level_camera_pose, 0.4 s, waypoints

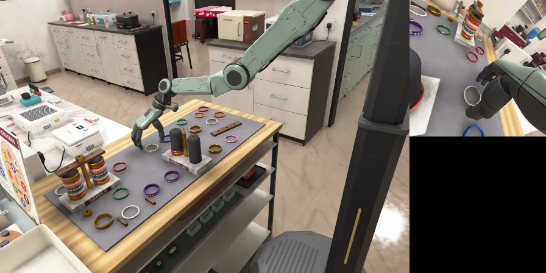R -291 680 1114, 0 100 0, -91 0 -42, 77, tips 19 8 148, 27 104 150, 5 104 150, -16 105 146. Base. Camera 723, -4 51 86, 100 7 0
R427670529500600500409500458077t500500500i500500500m500500500r500500500 B500500500

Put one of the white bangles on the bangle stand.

R427672529499600500409500458070t500506500i500497499m500496499r500496500
